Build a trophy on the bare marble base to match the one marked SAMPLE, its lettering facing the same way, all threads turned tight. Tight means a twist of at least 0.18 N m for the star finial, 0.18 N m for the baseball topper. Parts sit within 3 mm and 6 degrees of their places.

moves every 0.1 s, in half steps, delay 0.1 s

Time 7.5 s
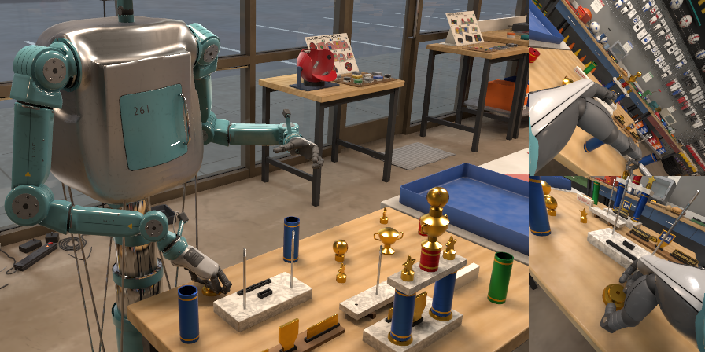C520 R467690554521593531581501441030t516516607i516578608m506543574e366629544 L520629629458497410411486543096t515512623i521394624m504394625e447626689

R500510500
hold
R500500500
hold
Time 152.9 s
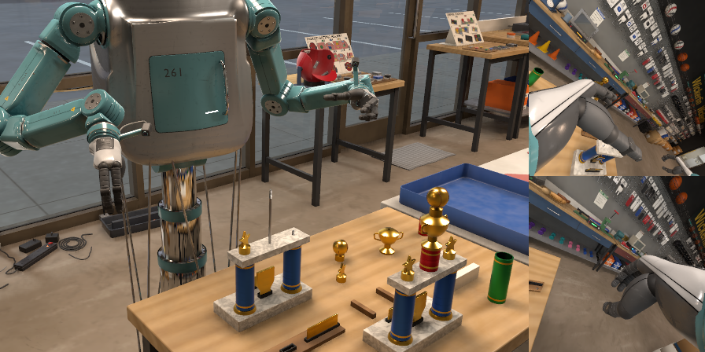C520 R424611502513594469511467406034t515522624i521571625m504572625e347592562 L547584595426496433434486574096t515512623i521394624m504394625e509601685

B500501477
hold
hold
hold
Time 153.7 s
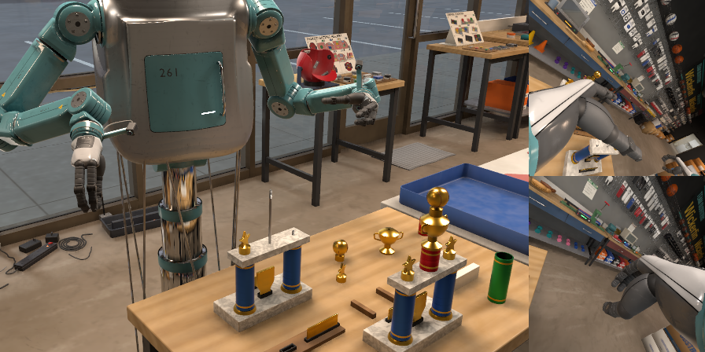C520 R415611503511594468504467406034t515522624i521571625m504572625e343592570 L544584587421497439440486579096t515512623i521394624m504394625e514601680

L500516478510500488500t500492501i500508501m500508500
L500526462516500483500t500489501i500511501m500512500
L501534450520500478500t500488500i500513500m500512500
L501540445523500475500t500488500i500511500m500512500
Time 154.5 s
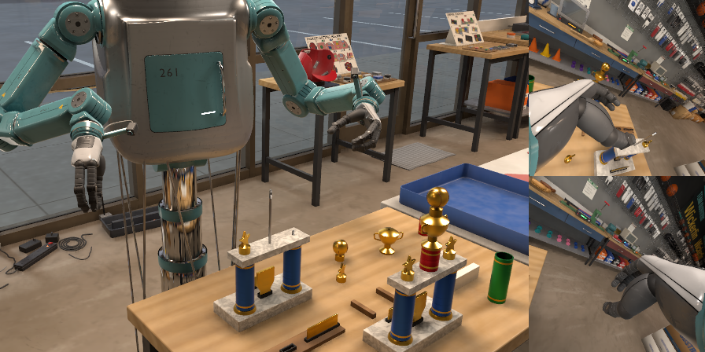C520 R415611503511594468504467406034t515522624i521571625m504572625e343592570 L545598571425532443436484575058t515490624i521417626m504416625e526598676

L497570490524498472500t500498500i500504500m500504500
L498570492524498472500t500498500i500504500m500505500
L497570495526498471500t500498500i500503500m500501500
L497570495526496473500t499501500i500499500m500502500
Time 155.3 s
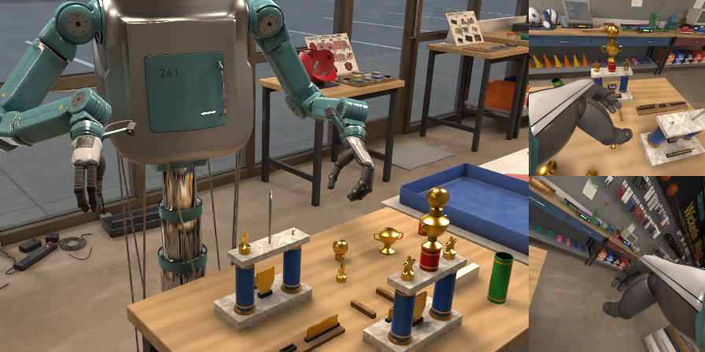C520 R415611503511594468504467406034t515522624i521571625m504572625e343592570 L544631568449577461427486567045t515483624i521423625m504423625e527599672

L495572496524496472500
L495572496524498472500
L495572496523498470500
L495574496523496470500
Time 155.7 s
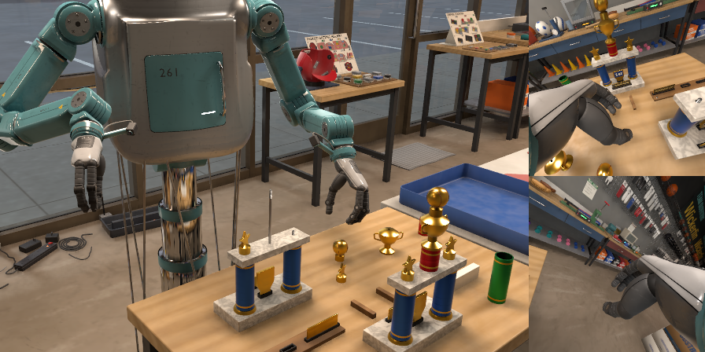C520 R415611503511594468504467406034t515522624i521571625m504572625e343592570 L544647568467591475424490564045t515483624i521423625m504423625e522604666

L495574496523496470500
L495572496523496470500
L496566497522498473500
L496552497516498478500
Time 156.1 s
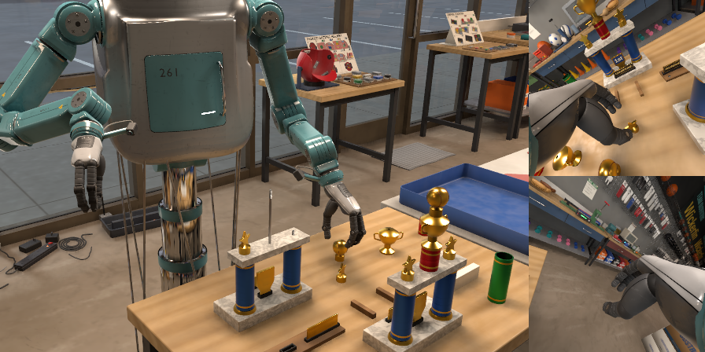C520 R415611503511594468504467406034t515522624i521571625m504572625e343592570 L544663567488599491420496560045t515483624i521423625m504423625e514608658

L497536499511498486500
L499518498505500493500
hold
hold
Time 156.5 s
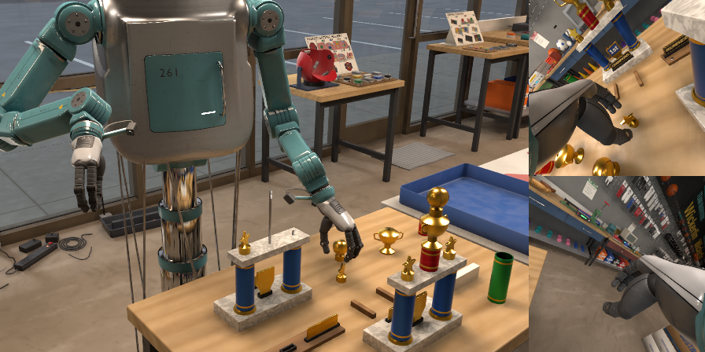C520 R415611503511594468504467406034t515522624i521571625m504572625e343592570 L544672567499600500419500559045t515483624i521423625m504423625e510610653

hold
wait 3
L511512495500498500500
L520522490
L515534490
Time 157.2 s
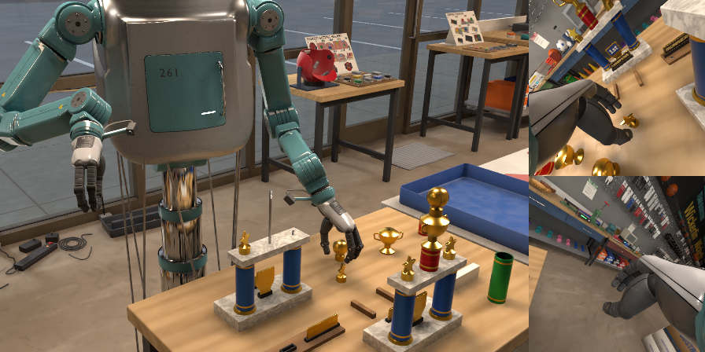C520 R415611503511594468504467406034t515522624i521571625m504572625e343592570 L545673567500600500419500559045t515483624i521423625m504423625e510610652

L509546495
L503548496499500498500
L499544498
L498534501e503500487
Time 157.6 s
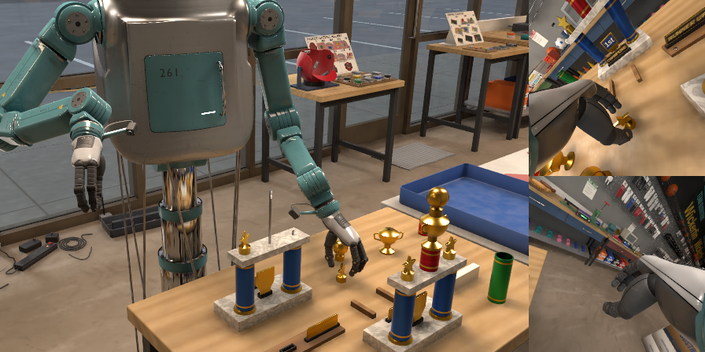C520 R415611503511594468504467406034t515522624i521571625m504572625e343592570 L547682565500600500419500559045t515483624i521423625m504423625e510610647

L500524500e510498493
hold
hold
L500500500
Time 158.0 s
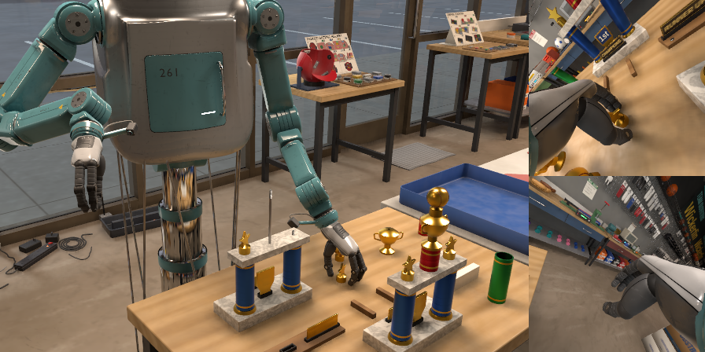C520 R415611503511594468504467406034t515522624i521571625m504572625e343592570 L547687565500600500419500559045t515483624i521423625m504423625e511610645

hold
Lt500498500i500503500m500502500
Lt500496500i500505500m500505500
Lt500496500i500505500
Lt500496500i500505500m500505500
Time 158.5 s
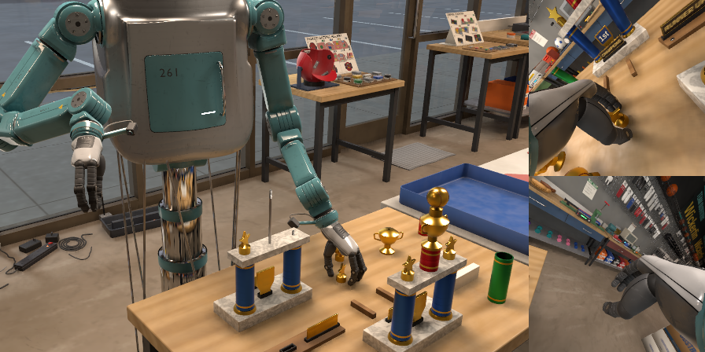C520 R415611503511594468504467406034t515522624i521571625m504572625e343592570 L547687565500600500419500559042t515482624i521425625m504425625e511610645

Lt500497500i500505500m500505500
Lt500497500i500505500m500505500
Lt500497500i500505500m500505500
Lt500496500i500505500m500505500
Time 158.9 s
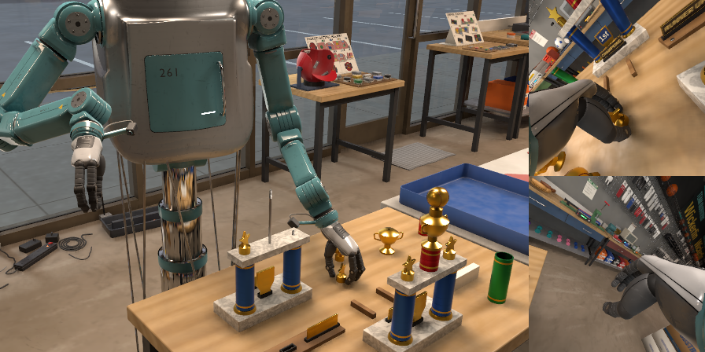C520 R415611503511594468504467406034t515522624i521571625m504572625e343592570 L547687565500600500419500559031t515478624i521431625m504431625e511610645

Li500505500m500505500
Lt500496500i500505500m500505500
Lt500496500i500505500m500505500
Lt500501500i500505500m500505500
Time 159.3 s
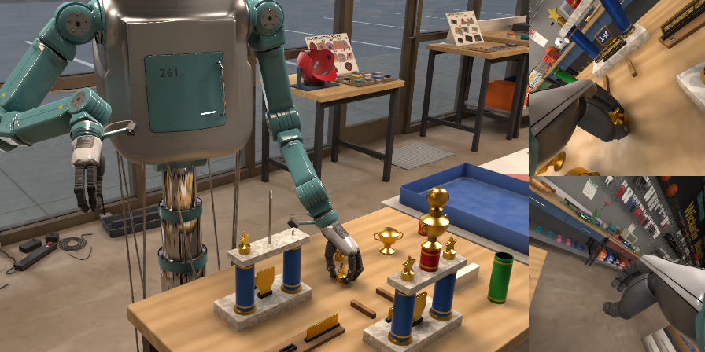C520 R415611503511594468504467406034t515522624i521571625m504572625e343592570 L547687565500600500419500559022t515474624i521437626m504437625e511610645

Lt500496499i500503499m500501499
Lt501489497i500505497m500502498
Lt501483496i499507497m500502498
Lt501485496
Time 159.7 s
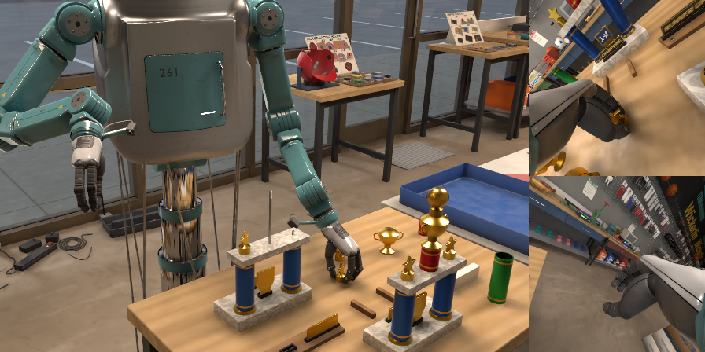C520 R415611503511594468504467406034t515522624i521571625m504572625e343592570 L547687565500600500419500559020t515474624i521440625m504439625e511610645

Lt501489497m500504498
Lt500492498i500506498
hold
L500496500m500504499
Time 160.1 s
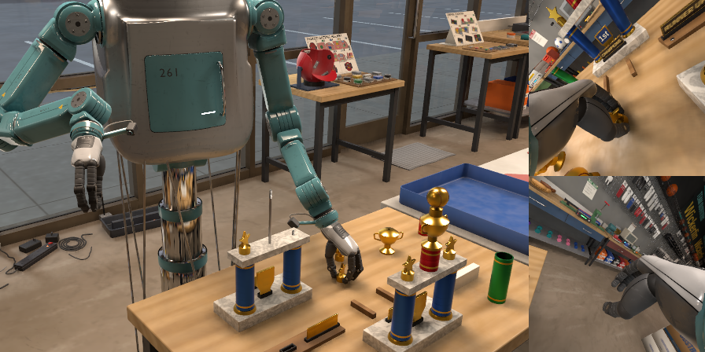C520 R415611503511594468504467406034t515522624i521571625m504572625e343592570 L547687565500600500419500559018t515472624i521439625m504438625e511610645

L500480500
L500462500
L500436500502506499500
L500416500502510499500
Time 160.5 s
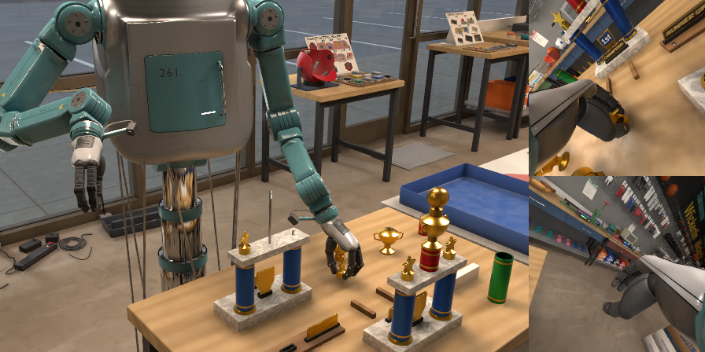C520 R415611503511594468504467406034t515522624i521571625m504572625e343592570 L547683565500600500419500559018t515472624i521440625m504438625e511610647

L500404500501514502500t501490498
L497398499501516502500t501489497i499507498e539486527
L496396497501516502500t501487497m501505498e541486519
L493398495501514502500i499508498e539486509
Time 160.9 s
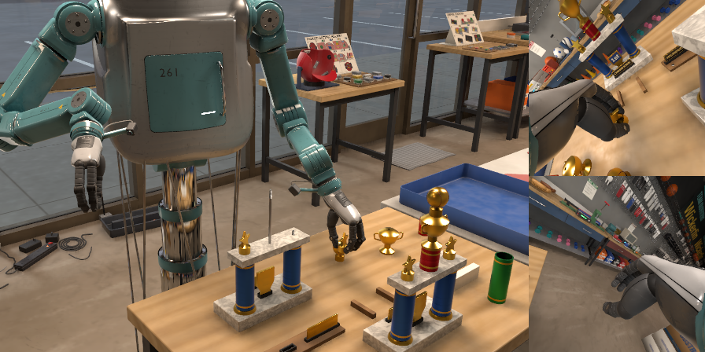C520 R415610503511594468504467406034t515522624i521571625m504572625e343592570 L547663565500600500425500566018t515472624i521440625m504438625e517608654

L492398493500514500500
L488398490500516500500
L480404488501514502500
L472414481501510502500
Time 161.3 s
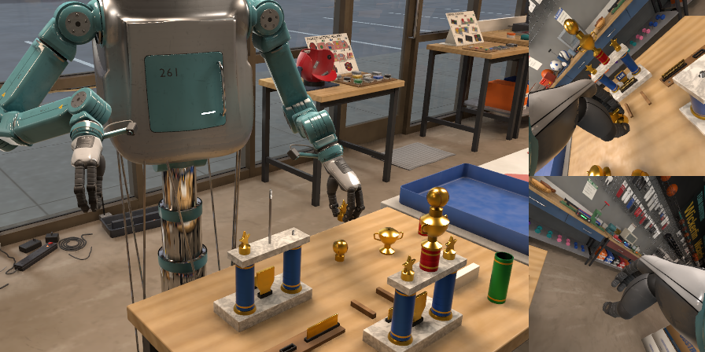C520 R415611503511594468504467406034t515522624i521571625m504572625e343592570 L545641564500600500433500574018t515472624i521440625m504438625e524605654

L458438470500506500500
L444464461
L429480453t500492498i500505498m500504498
L419486447
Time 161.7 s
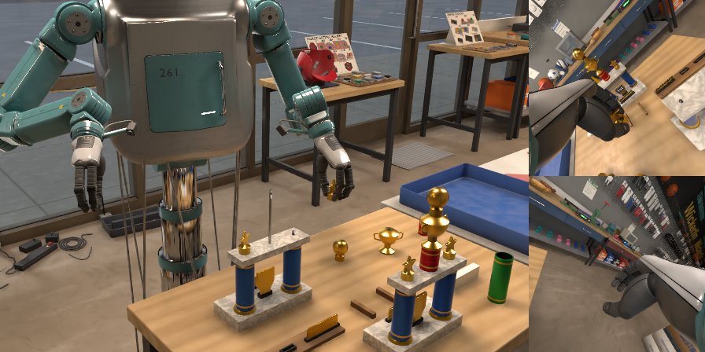C520 R415611503511594468504467406034t515522624i521571625m504572625e343592570 L536627558500600500437500578018t515472624i521440625m504438625e524606645

L419494447m500504499
L426506453t500490497i500506498e465502446
L445532463t500488497i500507498m501505498e492498471
L466554477t501487497i499508498e501498493
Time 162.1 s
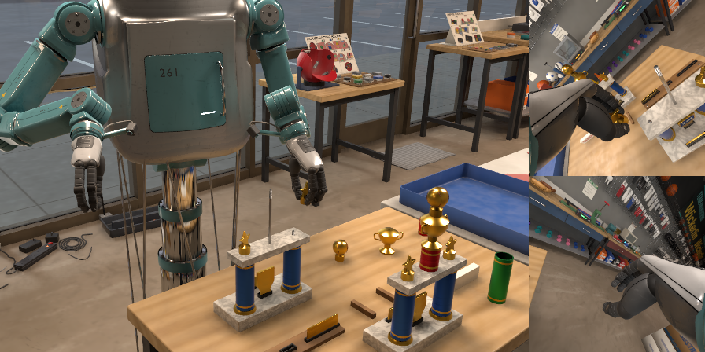C520 R415611503511594468504467406034t515522624i521571625m504572625e343592570 L519626547500600500437500578018t515472624i521440625m504438625e516607632

L484558490e499502507
L495546498
L498528501m500505498
Lt500491498i500505498m500504499
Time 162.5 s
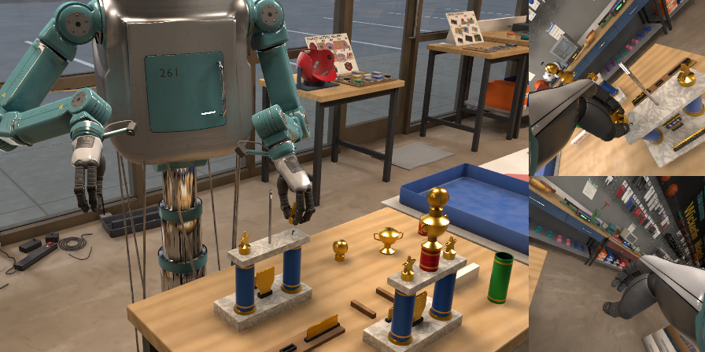C520 R415611503511594468504467406034t515522624i521571625m504572625e343593570 L514637544500600500437500578018t515472624i521440625m505438625e516608632

hold
hold
Lm500504498
hold
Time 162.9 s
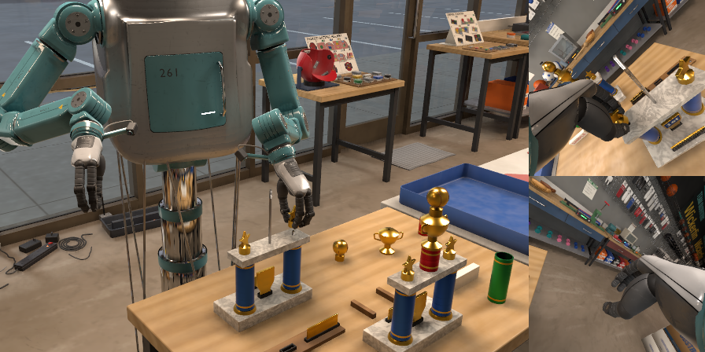C520 R415610503511594468504467406034t515522624i521571625m504572625e343593570 L514638544500600500437500578018t515472624i521440625m504438626e515608633

hold
L500502500
L501506497
L501510497
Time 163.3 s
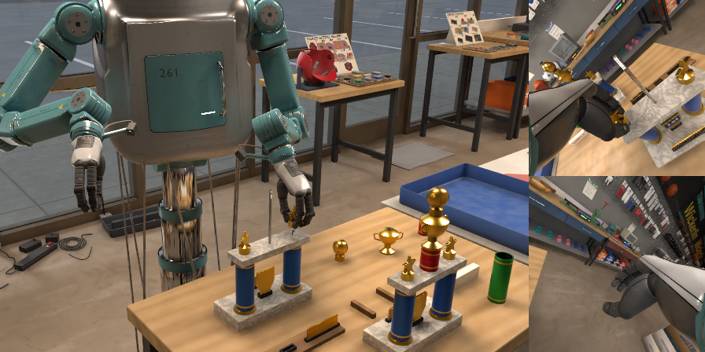C520 R415611503511594468504467406034t515522624i521571625m504572625e343593570 L514638544500600500437500578018t515473624i521440625m504438625e515608633

L499510498500502500500
L500510500
L500510500
L500510500
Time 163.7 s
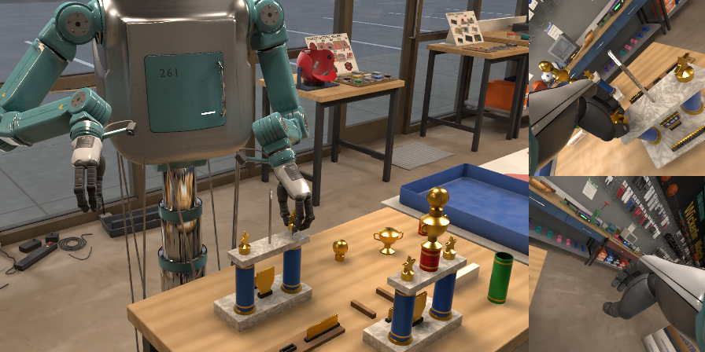C520 R415611503511594468504467406034t515522624i521571625m504572625e343593570 L514641544500600500438500578018t515473624i521440625m504438625e515608633

L500512500
L500508500
Lt501490498
Li499504499
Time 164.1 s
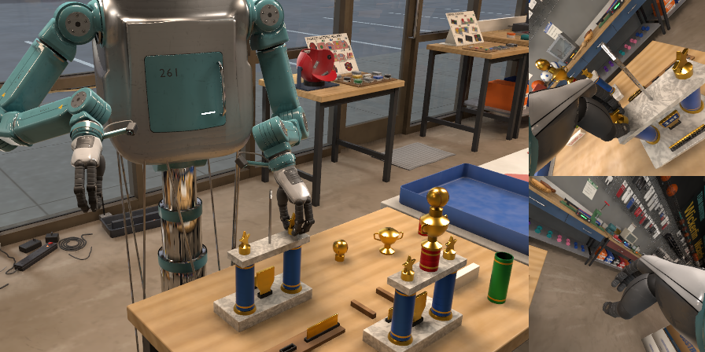C520 R415611503511594468504467406034t515522624i521571625m504572625e343593570 L514643544500600500438500578018t515473624i521440625m504438625e515608633

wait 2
L500502500500542500500
L498502501500586500500
L499502503500604500500i500505498
L499502503501606502500t500488497i500506498
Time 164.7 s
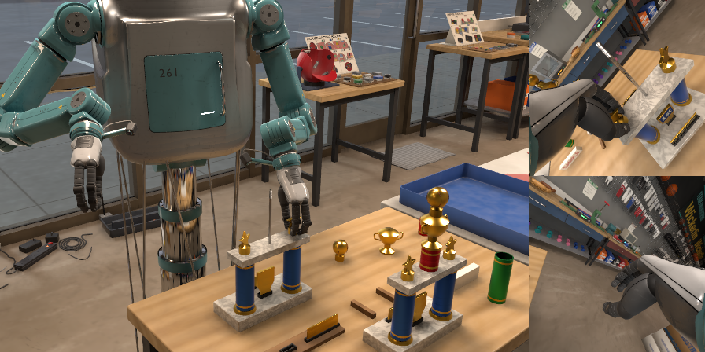C520 R415611503511594468504467406034t515522624i521571625m504572625e343593570 L514643544500600501464500593018t516472624i520440625m504439625e524606637

L499502503501606502500t500487496i500507497m500505498
L501502502501604502500i500507498
L501500502499604503500t499487496
L503500501499606503500
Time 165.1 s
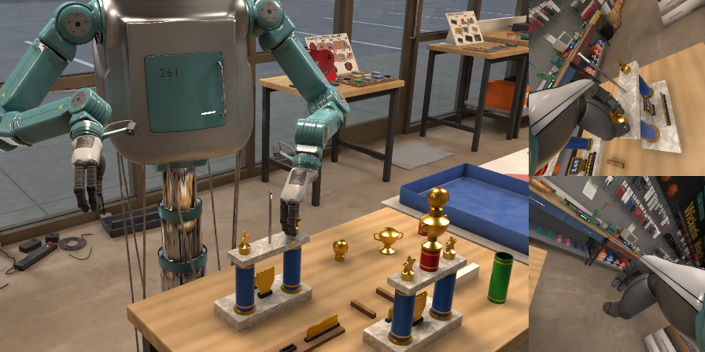C520 R415610503511594468504467406034t515522624i521571625m504572625e343593570 L513643545501600501540499592017t517472624i521440625m504439625e543594635

L503500501501606502500
L502500499501606502500
L502500499501606502500
L502500499501606502500
